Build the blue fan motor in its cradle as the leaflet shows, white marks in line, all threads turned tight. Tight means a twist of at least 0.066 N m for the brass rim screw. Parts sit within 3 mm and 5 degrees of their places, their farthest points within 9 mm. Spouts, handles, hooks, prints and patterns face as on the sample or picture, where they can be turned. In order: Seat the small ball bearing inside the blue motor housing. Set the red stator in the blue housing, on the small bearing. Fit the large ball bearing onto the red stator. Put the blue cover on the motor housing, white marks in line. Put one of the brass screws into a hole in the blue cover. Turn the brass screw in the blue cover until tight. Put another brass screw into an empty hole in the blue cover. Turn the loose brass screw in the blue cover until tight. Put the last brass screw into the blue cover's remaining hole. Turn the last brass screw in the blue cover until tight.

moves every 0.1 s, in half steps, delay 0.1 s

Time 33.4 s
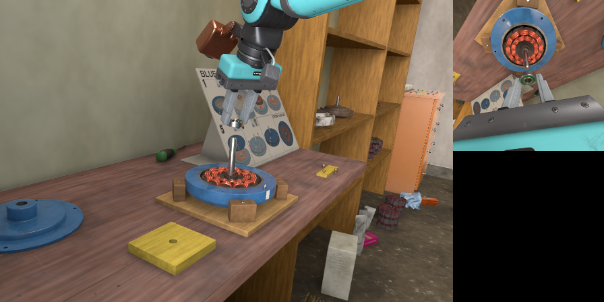C515 R504534421481593532413500450031

R501522498
R501532498
R501534498
R501530498
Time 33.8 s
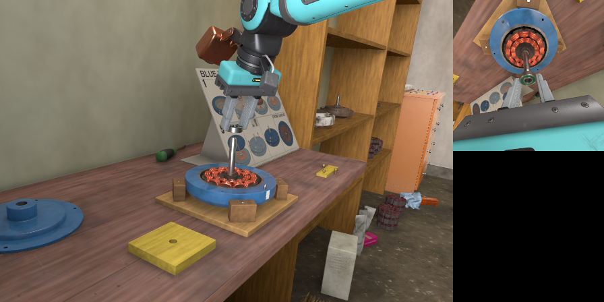C515 R504537421481593532413500451031

R502528497
R501532498
R501536498
R501544498
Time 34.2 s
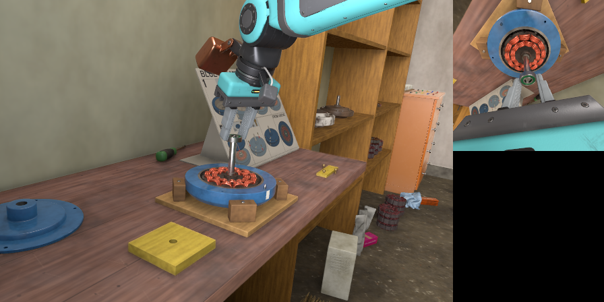C515 R504542421481593532413500451031

R501550498
R501552498
R501550498
R501544498
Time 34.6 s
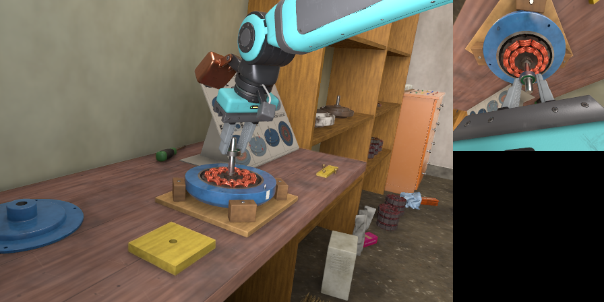C515 R504550421481593532413500451031

R501536498
R501528498
R501524498
R501524498
